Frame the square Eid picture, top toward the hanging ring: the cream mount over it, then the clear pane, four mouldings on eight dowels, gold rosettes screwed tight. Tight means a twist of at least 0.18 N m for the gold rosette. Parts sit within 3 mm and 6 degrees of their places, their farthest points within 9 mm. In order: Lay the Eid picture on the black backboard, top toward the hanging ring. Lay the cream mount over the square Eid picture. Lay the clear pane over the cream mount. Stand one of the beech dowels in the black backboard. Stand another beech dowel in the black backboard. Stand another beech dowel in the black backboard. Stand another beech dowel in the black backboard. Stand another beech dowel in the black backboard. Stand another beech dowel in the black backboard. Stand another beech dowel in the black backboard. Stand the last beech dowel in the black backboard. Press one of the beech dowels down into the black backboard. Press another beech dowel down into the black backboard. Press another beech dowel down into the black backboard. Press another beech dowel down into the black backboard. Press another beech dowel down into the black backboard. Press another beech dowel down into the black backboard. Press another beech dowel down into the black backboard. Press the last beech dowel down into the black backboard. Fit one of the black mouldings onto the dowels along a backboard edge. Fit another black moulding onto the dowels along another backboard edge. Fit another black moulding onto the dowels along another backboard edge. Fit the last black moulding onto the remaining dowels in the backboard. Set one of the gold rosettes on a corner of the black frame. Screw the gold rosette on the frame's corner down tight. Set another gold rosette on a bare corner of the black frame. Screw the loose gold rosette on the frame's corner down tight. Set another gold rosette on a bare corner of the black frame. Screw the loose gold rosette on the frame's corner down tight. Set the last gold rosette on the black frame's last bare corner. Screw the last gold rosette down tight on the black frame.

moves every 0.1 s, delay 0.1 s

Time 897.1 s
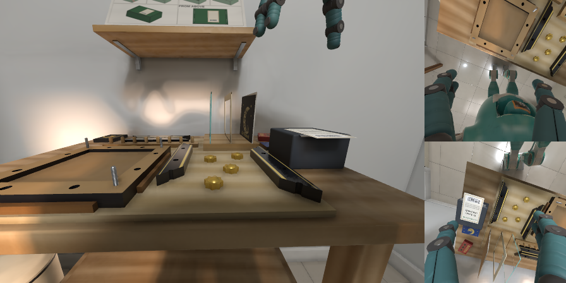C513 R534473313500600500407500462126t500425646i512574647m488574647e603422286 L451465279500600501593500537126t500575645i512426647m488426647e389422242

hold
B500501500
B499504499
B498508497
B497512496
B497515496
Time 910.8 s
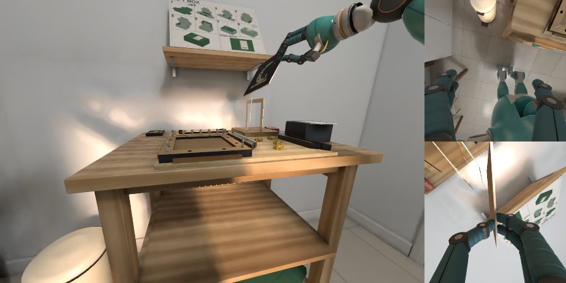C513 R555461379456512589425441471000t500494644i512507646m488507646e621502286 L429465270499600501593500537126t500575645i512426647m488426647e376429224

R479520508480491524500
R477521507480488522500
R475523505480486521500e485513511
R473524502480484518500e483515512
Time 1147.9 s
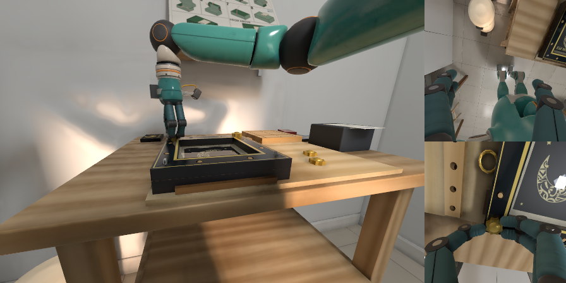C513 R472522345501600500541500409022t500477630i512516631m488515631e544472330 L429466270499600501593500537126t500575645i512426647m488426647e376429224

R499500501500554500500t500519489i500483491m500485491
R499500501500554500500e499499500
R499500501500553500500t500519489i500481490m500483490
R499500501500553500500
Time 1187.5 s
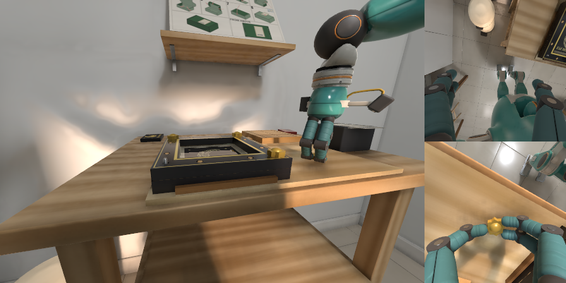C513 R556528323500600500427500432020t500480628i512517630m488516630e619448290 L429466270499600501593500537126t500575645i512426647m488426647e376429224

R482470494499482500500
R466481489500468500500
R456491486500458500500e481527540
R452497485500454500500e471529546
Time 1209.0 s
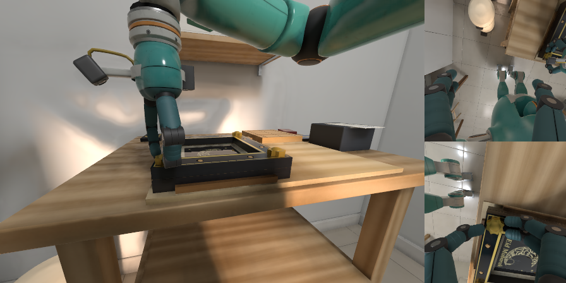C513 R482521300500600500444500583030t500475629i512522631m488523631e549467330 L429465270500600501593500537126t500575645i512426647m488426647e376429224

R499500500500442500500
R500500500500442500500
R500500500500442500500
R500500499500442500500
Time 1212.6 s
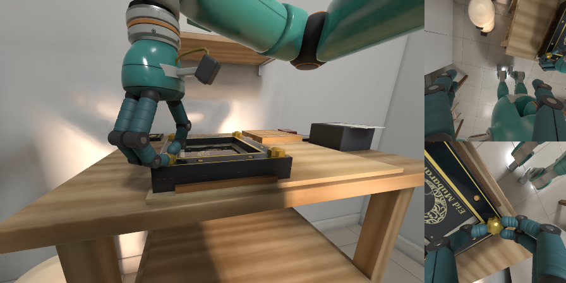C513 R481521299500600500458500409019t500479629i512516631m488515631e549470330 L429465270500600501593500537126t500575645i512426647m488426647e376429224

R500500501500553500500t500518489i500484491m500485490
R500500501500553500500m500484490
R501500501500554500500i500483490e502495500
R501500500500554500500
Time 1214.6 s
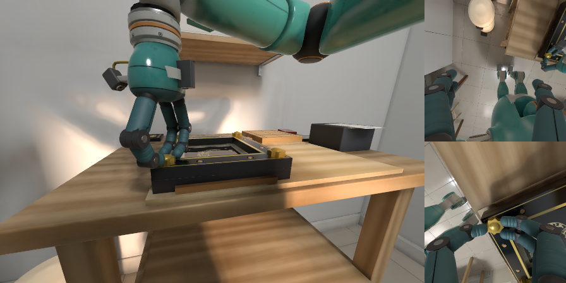C513 R482521300500600499521501598019t500479629i512516631m488515631e550466330 L429465270499600501593500537126t500575645i512426647m488426647e376429224

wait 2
Rt500510495i500491496m500491496
R500499500t500499500i500499500m500499500
R500497500t500498500i500501500m500501500
R500495500t500497500i500503500m500503500
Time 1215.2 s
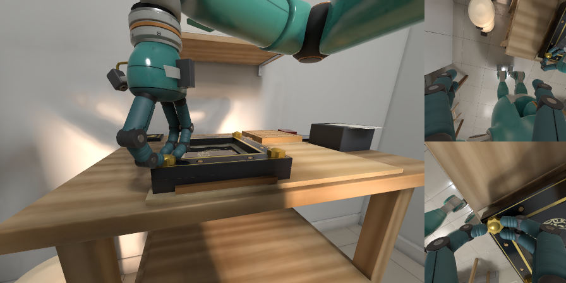C513 R482521300500600499523501597019t500479630i512516631m488515632e550466330 L429465270499600501593500537126t500575645i512426647m488426647e376429224

R500491499t500496500i500505500m500505500
R500485500t500492500i500510500m500512500
R504476505t500487503i500517503m500518503
R509469511t500487507i500517507m500519507
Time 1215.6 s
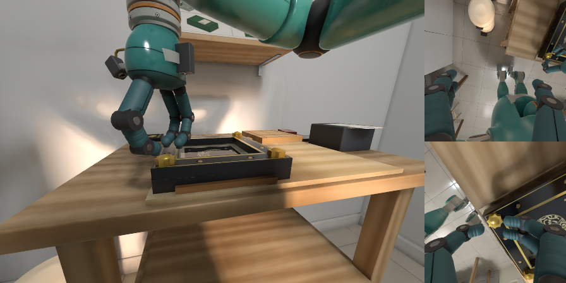C513 R482516300500600499524501597033t500473630i512523631m488522632e550464330 L429465270499600501593500537126t500575645i512426647m488426647e376429224

R518469520
R524472528i500506504m500506504
R528474531
R528475531
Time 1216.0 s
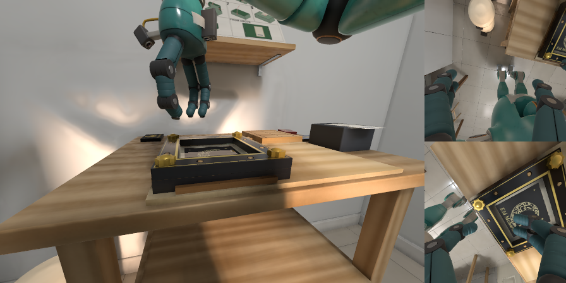C513 R490503310500600499524501597059t500462636i512537638m488538639e559457329 L429465270500600501593500537126t500575645i512426647m488426647e376429224

R526477529
R523479526
R517484519t500499501e517491494
R510490512e509489495
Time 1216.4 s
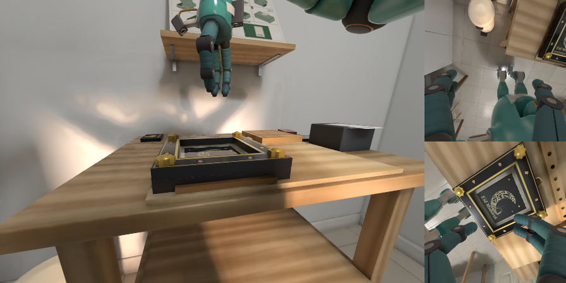C513 R501493322500600499524501597059t500462637i512538638m488538639e572454326 L429465270500600501593500537126t500575645i512426647m488426647e376429224

R505495506e504493497
Re501495498
hold
hold
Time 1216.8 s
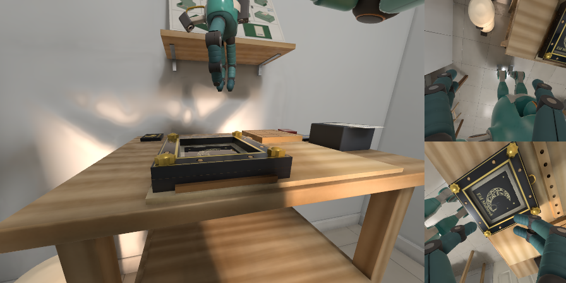C513 R503491324501600499524500597060t500461638i512538638m488538639e575450325 L429465271500600501593500537126t500575645i512426647m488426647e376429224

hold
hold
hold
hold
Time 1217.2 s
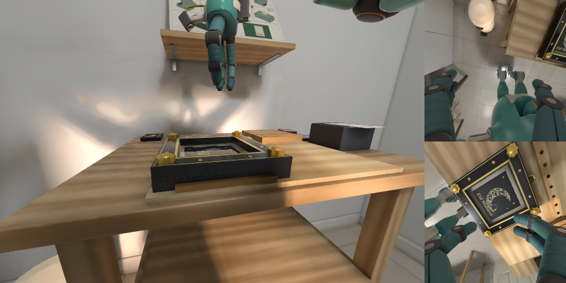C513 R503491324501600499524500597060t500461638i512538638m488538639e575450325 L429465270500600501593500537126t500575645i512426647m488426647e376429224

hold
hold
hold
hold
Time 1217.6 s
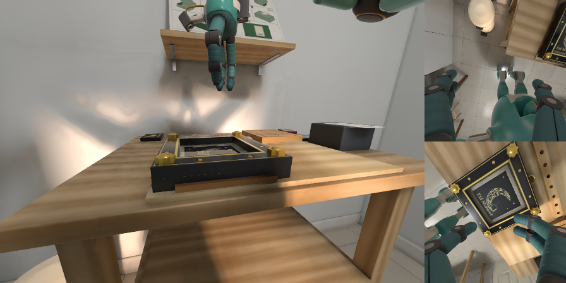C513 R503491324501600499524500597060t500461638i512538638m488538639e575450325 L429465270499600501593500537126t500575645i512426647m488426647e376429224

done
